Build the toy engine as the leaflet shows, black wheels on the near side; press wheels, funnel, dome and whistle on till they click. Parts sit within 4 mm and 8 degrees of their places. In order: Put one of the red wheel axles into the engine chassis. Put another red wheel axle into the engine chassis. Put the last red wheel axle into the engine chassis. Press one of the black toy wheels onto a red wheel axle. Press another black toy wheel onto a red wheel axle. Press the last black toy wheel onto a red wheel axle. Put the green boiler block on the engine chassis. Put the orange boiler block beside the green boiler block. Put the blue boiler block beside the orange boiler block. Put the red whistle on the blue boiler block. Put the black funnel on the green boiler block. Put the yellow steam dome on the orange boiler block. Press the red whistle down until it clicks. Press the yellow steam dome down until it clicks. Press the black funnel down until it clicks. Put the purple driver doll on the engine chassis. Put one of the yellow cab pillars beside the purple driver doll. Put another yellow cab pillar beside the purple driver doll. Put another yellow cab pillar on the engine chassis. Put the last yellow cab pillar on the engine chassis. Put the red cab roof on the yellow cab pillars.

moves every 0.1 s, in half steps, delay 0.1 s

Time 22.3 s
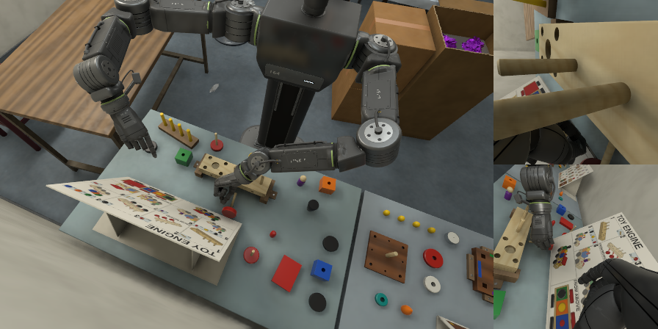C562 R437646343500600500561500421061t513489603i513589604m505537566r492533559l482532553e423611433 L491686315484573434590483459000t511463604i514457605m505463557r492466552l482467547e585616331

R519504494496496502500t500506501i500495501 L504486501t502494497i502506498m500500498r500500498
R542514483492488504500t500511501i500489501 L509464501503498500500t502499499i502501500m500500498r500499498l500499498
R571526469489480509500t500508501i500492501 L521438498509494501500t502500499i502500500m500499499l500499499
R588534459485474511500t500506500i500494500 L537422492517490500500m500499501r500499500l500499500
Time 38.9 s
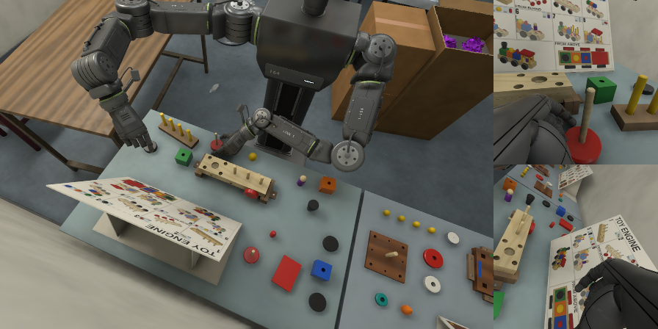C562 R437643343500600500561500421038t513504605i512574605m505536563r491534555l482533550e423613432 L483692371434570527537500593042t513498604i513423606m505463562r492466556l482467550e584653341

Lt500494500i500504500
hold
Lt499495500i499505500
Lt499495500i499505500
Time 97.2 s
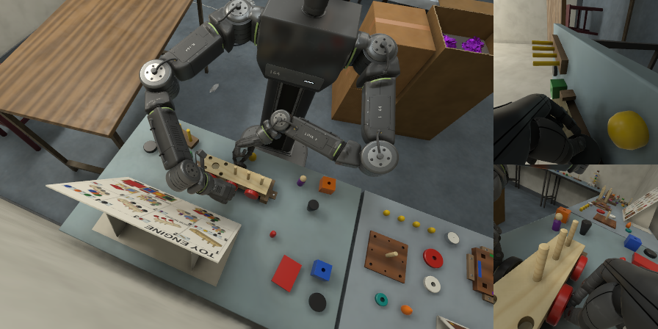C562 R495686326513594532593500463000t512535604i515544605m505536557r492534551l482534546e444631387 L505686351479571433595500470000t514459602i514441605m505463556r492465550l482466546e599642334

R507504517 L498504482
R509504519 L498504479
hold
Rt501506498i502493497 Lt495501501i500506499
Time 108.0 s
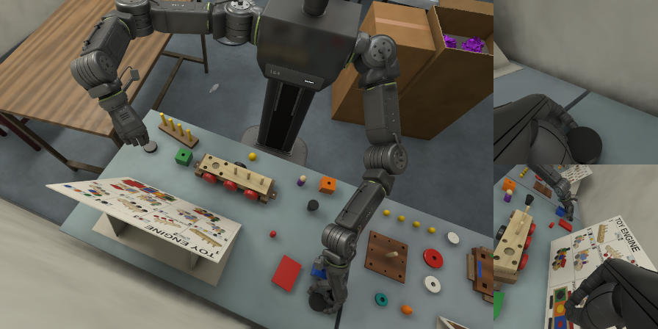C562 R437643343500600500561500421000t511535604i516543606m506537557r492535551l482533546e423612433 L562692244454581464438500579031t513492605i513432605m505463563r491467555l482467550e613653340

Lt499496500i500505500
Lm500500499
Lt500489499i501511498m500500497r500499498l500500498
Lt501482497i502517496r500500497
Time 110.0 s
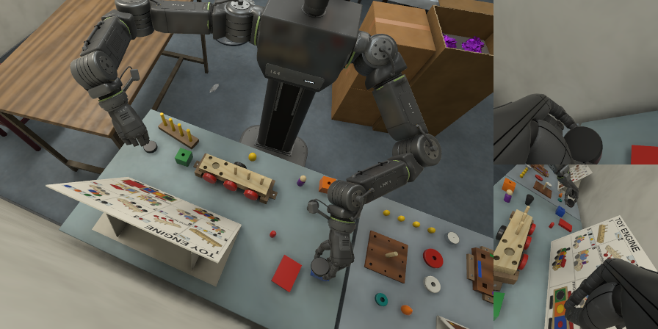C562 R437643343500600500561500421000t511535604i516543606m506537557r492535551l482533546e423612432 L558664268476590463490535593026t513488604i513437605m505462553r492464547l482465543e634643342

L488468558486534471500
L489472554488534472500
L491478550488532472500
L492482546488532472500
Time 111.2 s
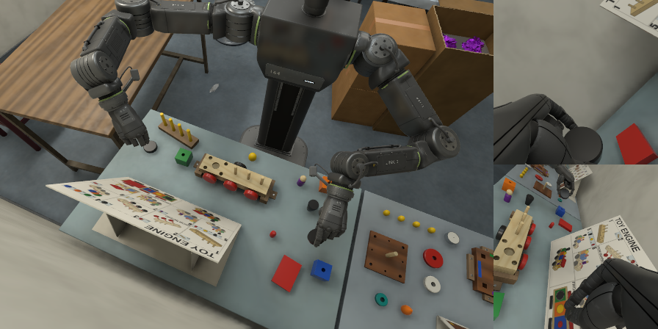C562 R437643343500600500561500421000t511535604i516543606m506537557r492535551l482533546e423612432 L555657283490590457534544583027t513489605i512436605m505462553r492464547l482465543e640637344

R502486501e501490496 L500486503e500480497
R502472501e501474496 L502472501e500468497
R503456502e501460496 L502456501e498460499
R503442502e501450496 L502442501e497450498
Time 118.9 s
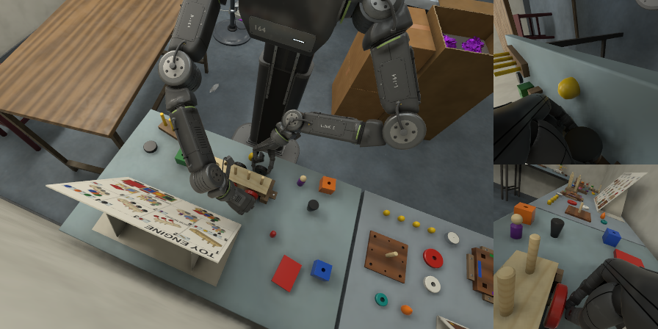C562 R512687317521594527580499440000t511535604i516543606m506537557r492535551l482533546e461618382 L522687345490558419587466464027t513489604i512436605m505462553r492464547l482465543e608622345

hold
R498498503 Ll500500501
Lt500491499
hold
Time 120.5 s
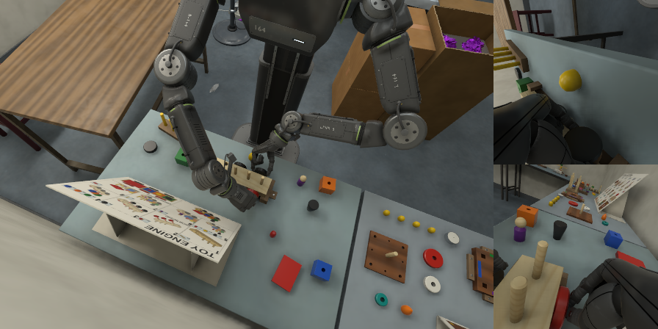C562 R513686319521594527580499440000t511535603i516544605m506537558r492534552l482533547e459618383 L522686342492559420588466466027t513489605i512436605m505462553r492464547l482465543e608621344

Rm500500501r500500501l500500501
Rt501506497i501492496m500500498 L499498502
Rt502513495i502485493m500500497r500500498l501500498
Rt502514495i502485493r500500498l501501498
Rm500500497r500500498
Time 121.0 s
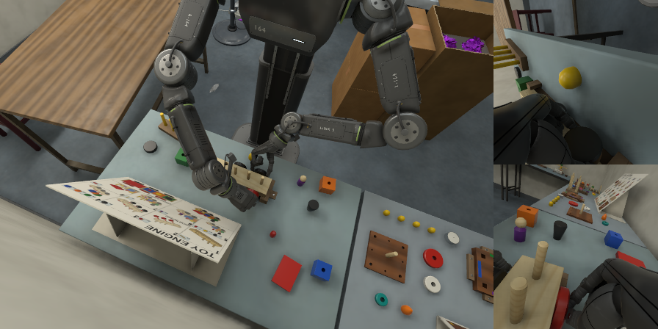C562 R513686319521594527580499440000t511534602i514541604m506537558r492534552l482533547e459618383 L521686342492559420588466466027t513489605i512436605m505462553r492464547l482465543e608620344

Ri503488494r500500498l500500498
Rt504510497i503489495m500500497r500500498l500500498 L498498499
Ri502489495r500500498 Lt500494499i501506499m500500501r500500501
Ri502490495m500500498r500500498l500501498 L498498499t500498500i500502500m500500501r500500501
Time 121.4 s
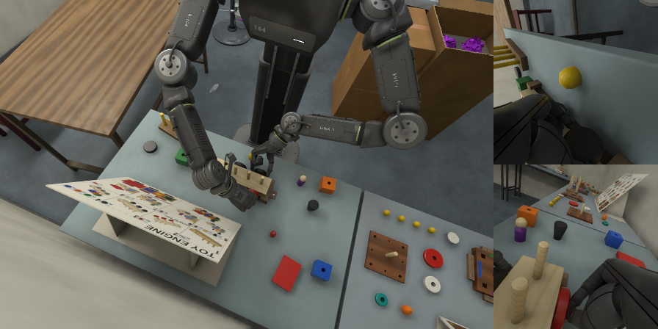C562 R513686319521594527580499440000t510535602i514541604m506537555r492534550l482534545e459618383 L521686341492559420588466466027t513489605i512436605m505462553r492464547l482465543e608620344

Rt504510497i502489495m500501498r500501498 Lt500501500i500499500m500500499r500500499
Rt502500500i499498499m500500498r500501498l500501498 Lt500501500i500499500m500500499r500500499
Rt502498501i499500500m500501500r500501499l500501500 Lt500502500i500498500
Rt502498500m500500502r500501501l500500501 Lt500502500i500498500
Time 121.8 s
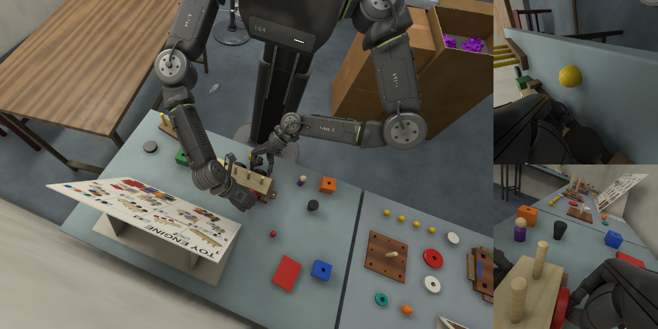C562 R513686319521594527580499440000t511534603i515542605m506537553r492535547l482535543e459618383 L521686341492559420587466466030t513491604i512434605m505462553r492464547l482465544e607620344

Rm500500503r500500502l500499502 Lt500505500i500493500m500500502r500500501l500500501
Rt502502499i501497499m500499503r500500503l501499502 Lt500503500i500494500m500500505r500502503l500501503
Rt502504499i501495498m500500501r499500501 Li500496500m500502506r500502505
Rt501503500i500497499 Lm500501506r500501503l501502504
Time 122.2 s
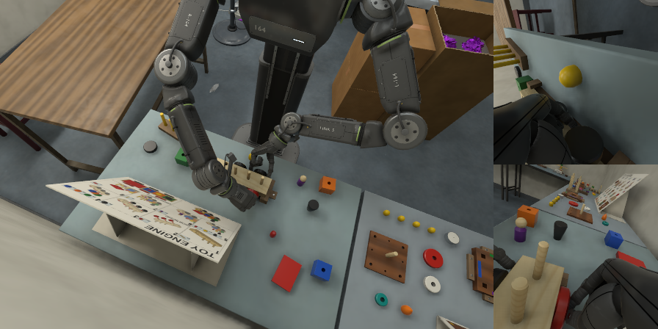C562 R513686319521594527580499440000t512533603i515542605m506537556r492535550l482534545e459618383 L521686341492559420588466466036t513494604i512428606m505463557r492466550l482466546e607620344

Ri500497499 L500500503m500500505r500500502
Rt502503500i500496499 L503500510r500500502l501501502
L508498516t500499500m500500502
L511498520l500500502
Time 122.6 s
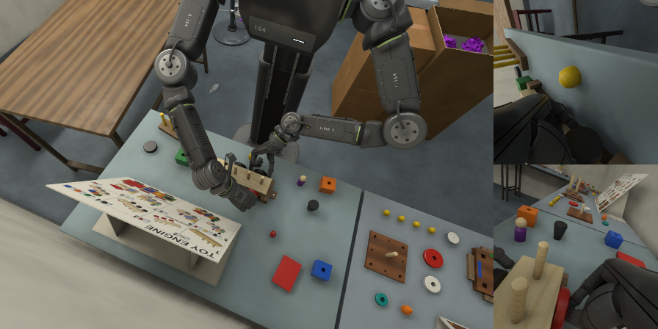C562 R513686319521594527580499440000t512534603i515542605m506537556r491535550l482534545e459618383 L522686342492559420588466466036t513494604i512428606m505463562r492466553l483467549e608621344

L512498521r500500502
Rt502504499 L508498516
hold
Lr500500501
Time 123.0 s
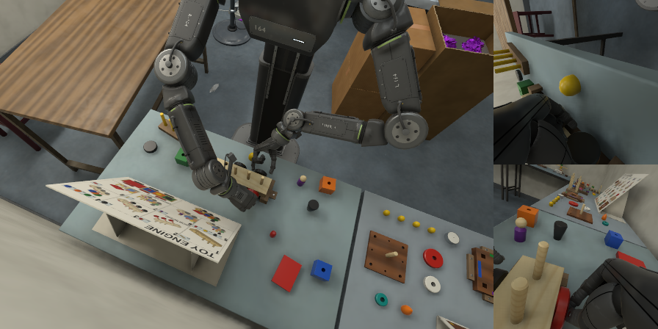C562 R513686319521594527580499440000t512534604i514542605m506537556r491535550l482534545e459618383 L523686345492559420588466466035t513494604i512428606m505464562r492466554l482467550e609621345

Lt500497500i500502500
Lt500495500i500504500
hold
Lt499495500i500504500
Li500504500
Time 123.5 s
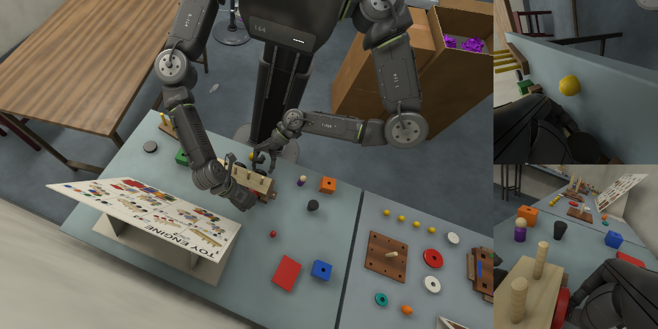C562 R513686319521594527580499440000t512534604i514542605m506537556r491535550l482534545e459618383 L523686345492559420588466466029t513489604i512431606m505464562r492466555l482467550e609621345

Lt500496500i500505500
Lt500496500i500505500
Lt500496500i500506500
Lt500496500i500506500
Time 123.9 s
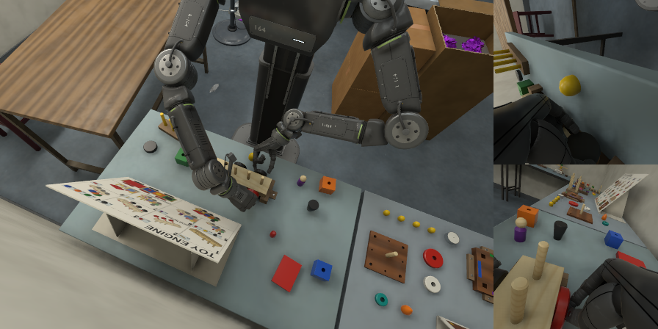C562 R513686319521594527580499440000t512534604i514542605m506537556r491535550l482534545e459618383 L523686345492559420588466466022t512485604i512437606m505464562r492466555l482467550e609621345

Lt500496500i500506500
Lt500496500i500501500
Lt500496500
Lt500496500
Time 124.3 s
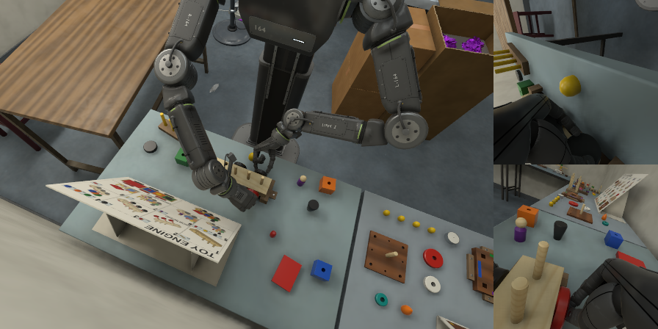C562 R513686319521594527580499440000t512534604i514542605m506537556r491535550l482534545e459618383 L523686345492559420587466466015t513480605i512440606m505464562r492466555l482467550e609621345

Lt500496500
Lt500496500
Lt500496500
Lt500496500
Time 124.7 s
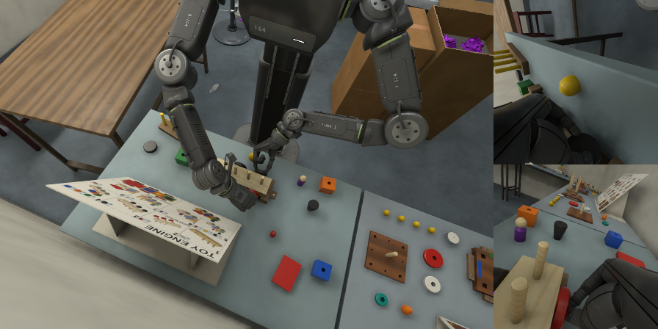C562 R513686319521594527580499440000t512534604i514542605m506537556r491535550l482534545e459618383 L523686345492559420587466466011t513475605i512440606m505464562r492466555l482467550e609621345

Lt500496500
Lt500496500
Lt500496500
Lt500496500
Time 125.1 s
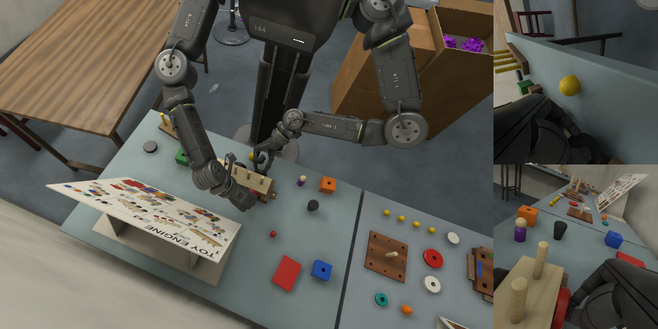C562 R513686319521594527580499440000t512534604i514542605m506537556r491535550l482534545e459618383 L523686345492559420587466466007t513471605i512440606m505464562r492466555l482467550e609621345

Lt500496500
Lt500496500
Lt500496500
Li500502500
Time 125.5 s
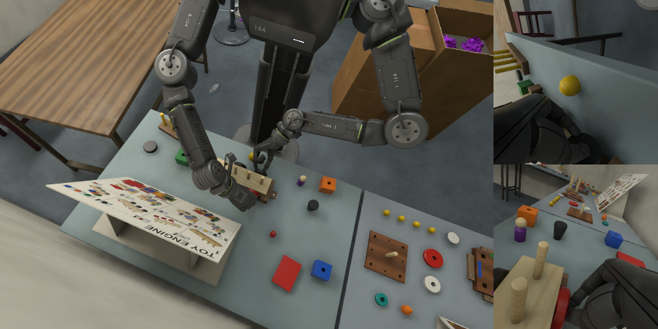C562 R513686319521594527580499440000t512534604i514542605m506537556r491535550l482534545e459618383 L523686345492559420587466466002t513466605i513440606m505464562r492466555l482467550e609621345

Lt500497498i501507498l500500499
Lt500495497i501510498m500500498r499500498l500500498
Lt500494497i501510498m500500497
Lt501494498i501507499r500500497l500500498
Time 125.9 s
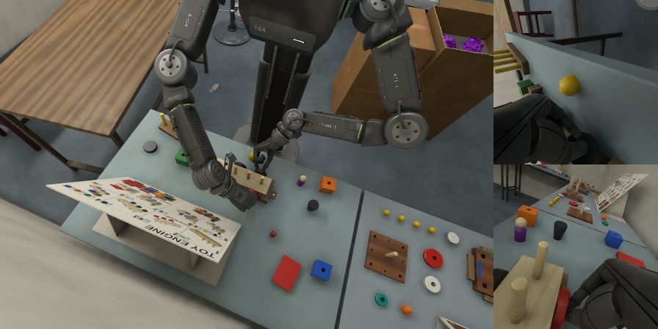C562 R513686319521594527580499440000t512534604i514542605m506537556r491535550l482534545e459618383 L523686345492559420588466466000t513461602i514448604m505464560r491466554l482467549e609621345

Lt499506502i499497501m500500502r500500502l500500501
Lt499503503i499500502
hold
Li500504501
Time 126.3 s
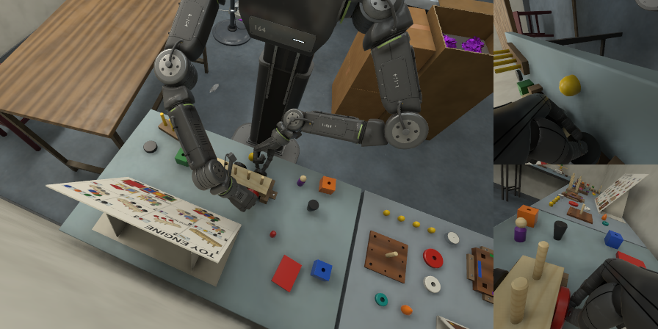C562 R513686319521594527580499440000t512534604i514542605m506537556r491535550l482534545e459618383 L523686345492559420588466466000t512464604i513447606m506464562r492466555l482467549e609621345

Li501507500
Li501507499
R497498500 L497500498t500499499i501507499
R497498498 L496500495t501494497i501507497r500500499
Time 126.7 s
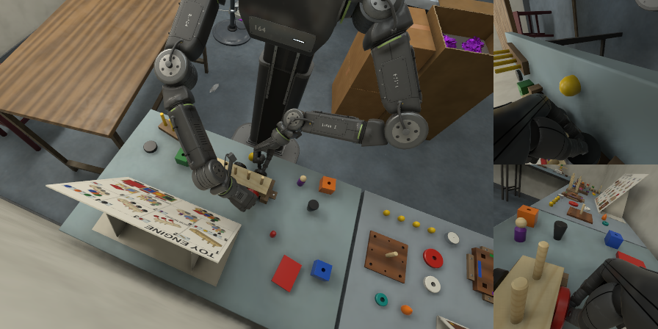C562 R513686319521594527580499440000t512534604i514542605m506537556r491535550l482534545e459618383 L523686345492559420588466466000t512464605i514454606m506464562r492466556l482467550e609621345

R500500500 L496500492t501488495i502511495m500500498r500500497l500500498
R502500504 L496500492t502485494i503514494m500500497l501500498
Lt501489496i502510496
Rt502505499i501494498r500500499l500500499 Lt500496499i500504499m500500497r500500498l501499498
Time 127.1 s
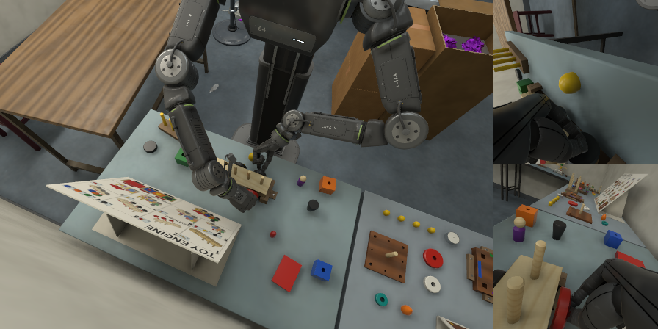C562 R513686318521594527580499440000t511534603i514543605m506537556r491535550l482534545e459618383 L523686343492559420587466466000t514462604i517455606m506464560r492466553l482467548e609621345

Rt502506498i501492497m500500499 Lt499497499m500500497r500500498l500500498
Rt503507498i502490496m500500498r500501498 Lt499497498l500500498
Rt503509497i502489495l500501499 L500500497t499492496i501509496r500499499l500500499
Rt503511496i502487494m500500498l500501499 Lt500487494i502514494m500499498r500499498l500499499
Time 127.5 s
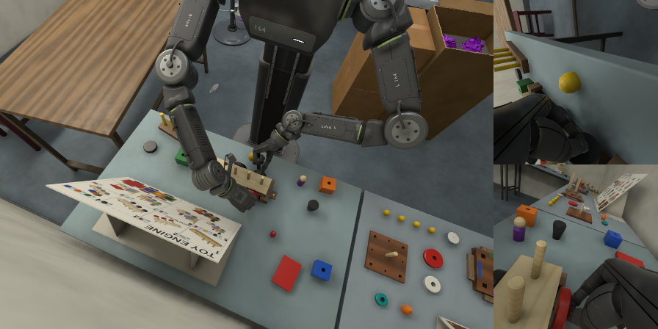C562 R513686318521594527580499440000t511536603i515543605m506537554r491536548l482534544e459618383 L523686343492559420587466466000t514463604i514454606m506464557r492466551l482467546e609621345

R504500512t503510496r500501499l500501499 L497500490m500500498l500499498
R506502516 L495502487m500500498r500500498
R506502519 L494502481m500500498r500499498
R508504520r500500499 L493504478i501514494l500499499
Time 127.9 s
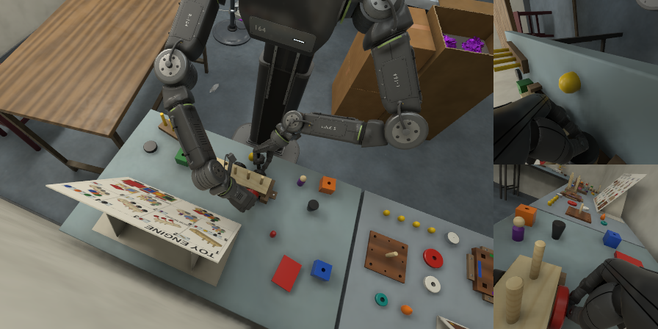C562 R513686318521594526580499439000t511537603i517543605m506537553r491536547l481535543e458618383 L523686343492560420587466465000t516462603i516455605m506463555r492466549l482466544e609621345

R509504521 L495502477m500499498
Lt498488496r500499499
Li498514494
Rt502500500i498494498m500501499r500501499l500500499
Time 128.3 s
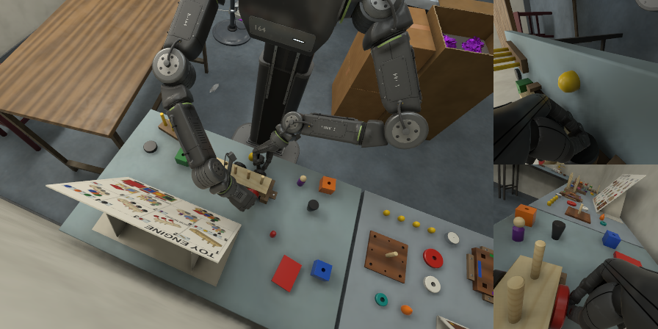C562 R513686318521594525579499439000t511538602i517543605m506537553r491536547l481535543e457618383 L522687343492560421587466465000t519460603i520454606m506462553r492464548l482465543e609621345

Rt502499501i498495499m500500501r500500501l501499500
R507506517t501498500i499495498m500500502r500499502l501499502
R505504511t504504499i502489496m500499503r500498503 L496498488
R504504505t504509497i503484494r500499501 L499496494
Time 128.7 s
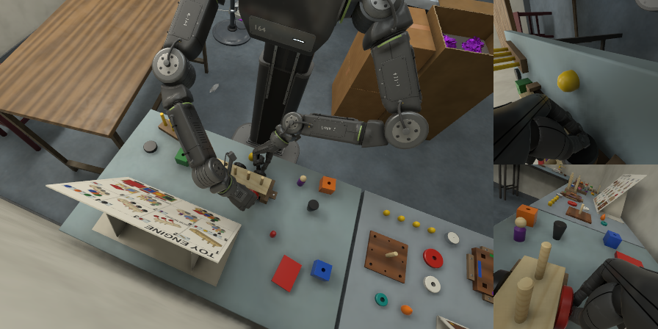C562 R513686319521594526579499439000t509536603i514545606m506538554r492536548l482534544e457618384 L522687343492560421587466465000t518460604i518453606m506462553r492464547l482465543e609620345

R502502501t504510497i503484494m500500499r500500499l500500499 L500494503
R500498500t504511496 L501492508
R496496495l500501499 L504492515
R494492491t505510497i502489496r500501499 L504492518t498489495
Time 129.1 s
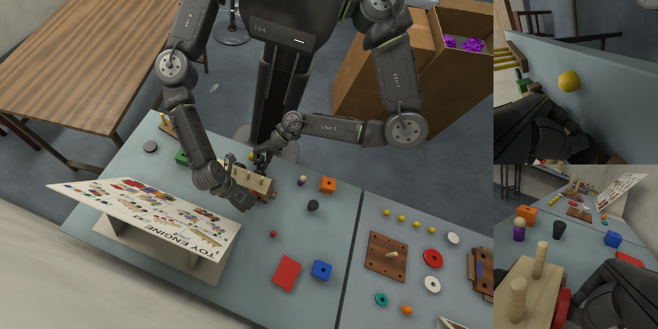C562 R513686318521594527580499440000t509536603i514540605m506537554r492535548l482534543e459618383 L523686344492559420587466466000t515460604i517454606m506462553r492464547l482465543e609621345

R496492492t505509498i502492497r500501500 L505494513
R498494496t505507499i501494498m500500501r500500501l500500501
Rt504506499i500496499m500500502r500499502l501499502
Rt504504499i499498499m500499504r500499503l501498503
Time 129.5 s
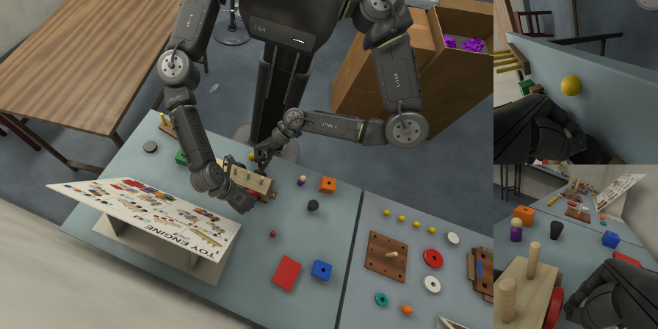C562 R512685317521594527580499440000t509535604i515541605m506537554r492536548l482535544e460618382 L524685345492559420588466466000t513460604i517454606m506462553r492464547l482465543e610621346

Rt504504499i500498499m500499504r500499503l501499503
Rt503501500i500501500m500499504r500499504l500499503 Lt500496498i498507497m500499499r499499498l500500499
Rm500500504l500500503 Lt500499499i498505498m500500501r499500500l501500500
Rr500499503 Lm500501503r500501502l501501501
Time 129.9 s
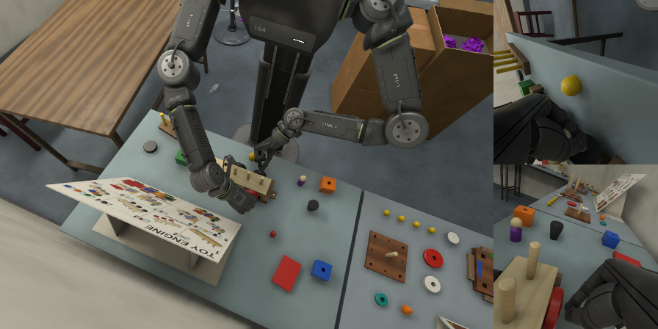C562 R512685317521594527580499440000t510534605i515541605m506536559r492534552l482533547e460618382 L524685345492559420588466466000t513461604i516454606m506462552r491463547l482465543e610621346

Rl500500502 Ll501501502
Rt502502499m500500501 Lt500497499i500505499m500501503r500501503l500501502
Ri500501500m500500501r500500501
Ll500500501
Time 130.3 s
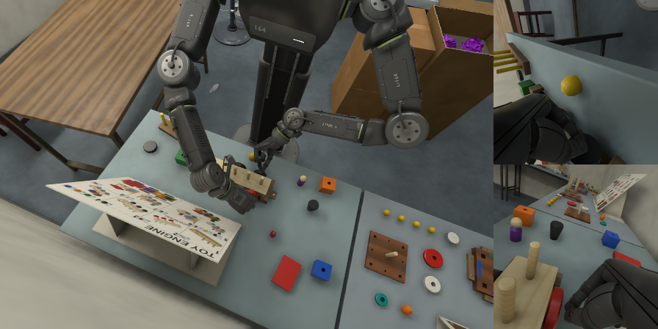C562 R512685317521594527580499440000t510534604i515541605m506536561r492534555l482533550e460618382 L524685345492559420588466466000t513463604i515454606m506463556r492465550l482466545e610621346

Rt502503499i501500500 Lm500500501
Rt502504499i500499500l500500499
Rm500500499r500500499 Li501504498
Rt502505499i500498499
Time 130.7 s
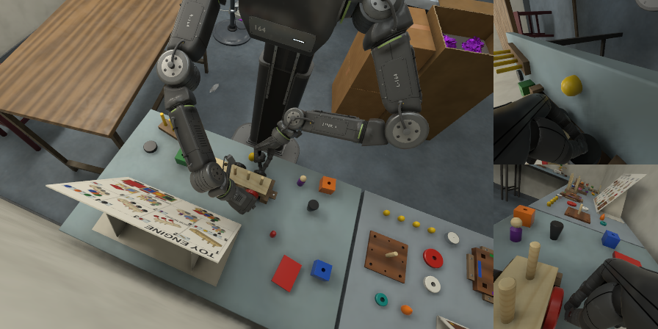C562 R512685317521594527580499440000t510534604i515542605m506536562r492534555l482533549e460618382 L523685345492559420588466466000t513463604i514454606m506463557r491465550l482466545e610621346

Rm500500498r500500498l501500498 Lt500497498
Rm500500498r500500498
Rt502504499m500500498r500500498l500500498 Li500504499
Rm500500498r500501498 Ll501500501
Rm500500498
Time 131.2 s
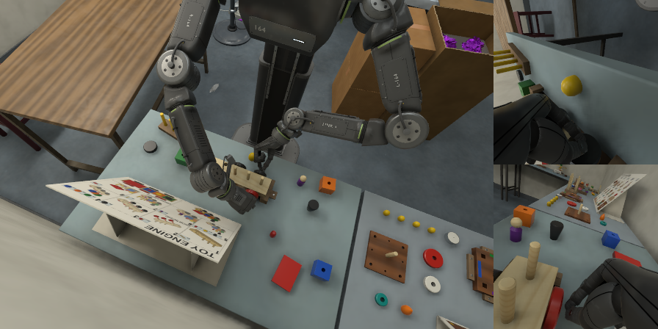C562 R512685317521594527580499440000t510536604i515543605m506537558r492534552l482533547e460618382 L523685345492559420588466466000t513463603i515454606m506463557r491465550l482466546e610621346

R497484500t502503499 L499490504e497492493
R497460498i501496499 L501476508e500486490
R490442500500502500500t502498500i501501500e467466494 L504460505503498502500
R480438508500504500500t501483502i499516503m500500502r500500502l501500501 L508448499509494501500
R459444523501510498500t501469501i498531501m500500504l501500503 L514448488517488504500
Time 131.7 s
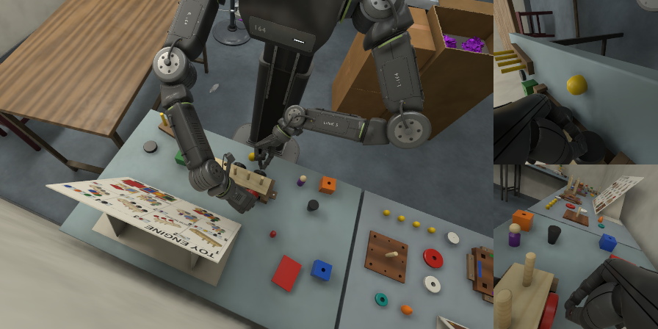C562 R511678316521594527580500440000t510535604i516544606m506536557r492534551l482533547e455613382 L524681345492560420588467466000t513463603i515454606m506463557r491465551l482466546e611618344

R435450537502514497500t501468500i498532500m500500505 L523458477524480507500
R412460548503516495500i499520497r500500502 L533462467532474510500
R397470555503518495500i499510497l500500501e403480568 L543458460535472510500
R390482559502518497500e409480573 L551448453535472510500
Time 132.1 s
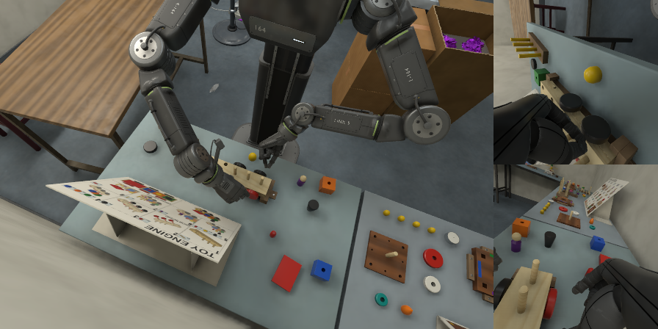C562 R499670322524593526574499433040t512503605i514575607m506536562r492534554l483533550e438608391 L529673341498572430593476472000t513463603i515454606m506463557r491465551l482466546e619610344

R386488561504516498500t500499500r500499501e418480577 L554440448535472510500
R384494563504514498500 L558434446535472510500i500503499
R386496561504514498500t501501500i500499500 L560430442535472510500
R387498562502514497500 L560430442535474510500
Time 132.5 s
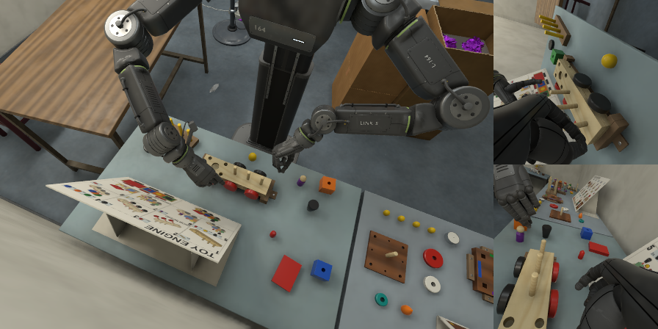C562 R479668333528593524567499426044t512501604i513577605m506536563r492534555l482533550e424606406 L539663332504585448598486485000t513463603i515454606m506463557r491465551l482466546e631596348

R386498561502514497500i499499500 L560430442535474510500
R386500561502514497500e460488577 L558434446535472510500
R387500559504514498500e466484572 L557440447535472510500
R388502561504514498500e473486569 L554448452536472511500
